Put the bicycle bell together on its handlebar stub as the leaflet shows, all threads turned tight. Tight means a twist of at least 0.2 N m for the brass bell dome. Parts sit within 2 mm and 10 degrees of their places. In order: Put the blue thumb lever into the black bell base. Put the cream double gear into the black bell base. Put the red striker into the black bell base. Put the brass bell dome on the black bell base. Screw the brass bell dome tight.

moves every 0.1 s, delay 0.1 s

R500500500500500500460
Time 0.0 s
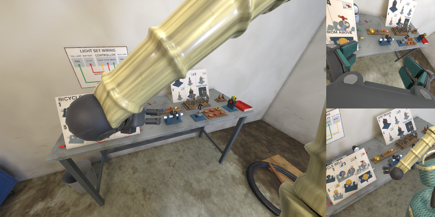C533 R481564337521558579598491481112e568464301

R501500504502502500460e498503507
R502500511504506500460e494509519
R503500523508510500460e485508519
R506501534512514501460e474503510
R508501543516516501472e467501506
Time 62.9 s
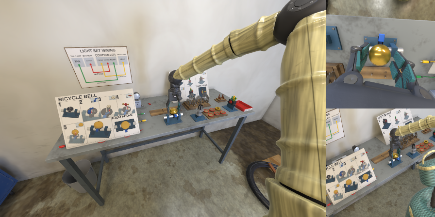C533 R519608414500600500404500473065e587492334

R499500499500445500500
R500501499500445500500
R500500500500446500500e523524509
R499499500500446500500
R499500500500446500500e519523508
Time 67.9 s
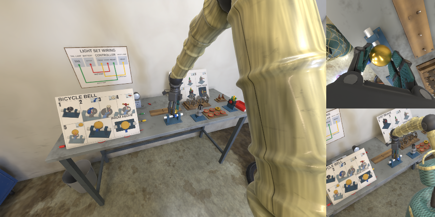C533 R518608414500600500558500582055e536476320

R499500499500524500500
R500500499500524500500
R500500500500523500500
R500500500500523500500
R500500500500516500500
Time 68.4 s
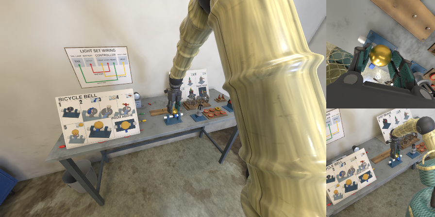C533 R519609414500600500587500549055e526477318

hold
R500500500500502500500
hold
hold
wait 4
R500500500500508500500
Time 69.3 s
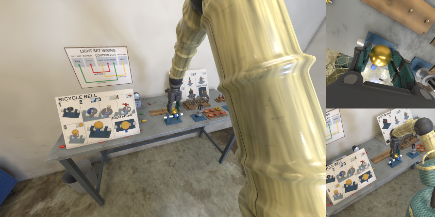C533 R519609414500600500590500544055e524477318

R500500500500515500500
R500500500500517500500e489503498
R500500500500516500500
R500500500500511500500
hold
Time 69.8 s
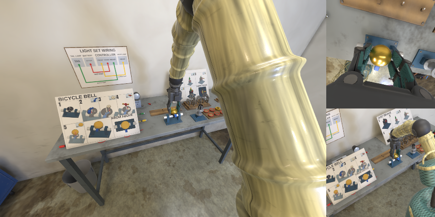C533 R518608414500600500598500522055e519478317

hold
R501500500500501500525
R501499500
R500498500
R499496500
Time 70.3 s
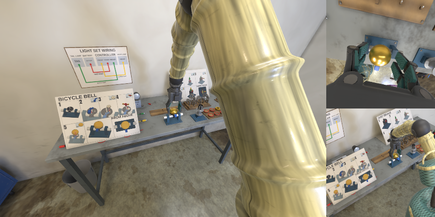C533 R519608414500600500598500521080e519478317

R499490499
R500482499
R503474497500496500500
R505469494500491500500
R509467489500486500500e520481481
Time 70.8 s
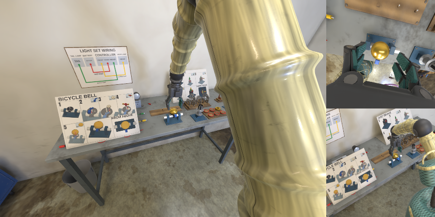C533 R520595412500600500596500530080e521473311

R513468485500483500500e525480479
R517469483500483500500e527481477
R518470482500483499500e527483476
R517474482499484499500
R515478483499486500500
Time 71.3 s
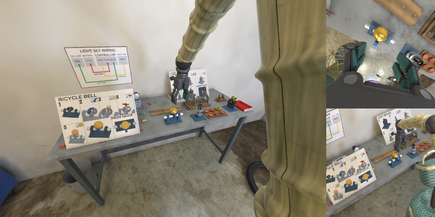C533 R529580403500600500582500558080e535463299

R511485488499490500500
R507491493500494500500
R503496497500497500500
R501498498
hold
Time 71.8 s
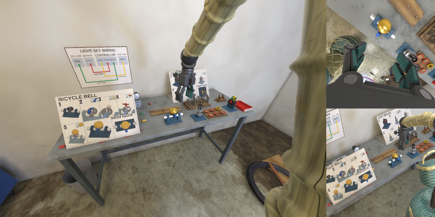C533 R532576400500600500576500564080e541460294

hold
hold
hold
hold
hold
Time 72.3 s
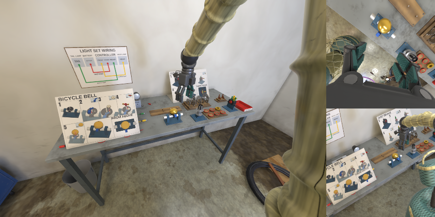C533 R532576400500600500577500564080e541460294

hold
hold
hold
hold
hold
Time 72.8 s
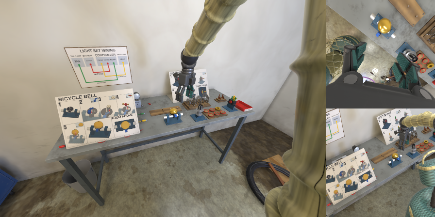C533 R532576400500600500577500564080e541460294

done
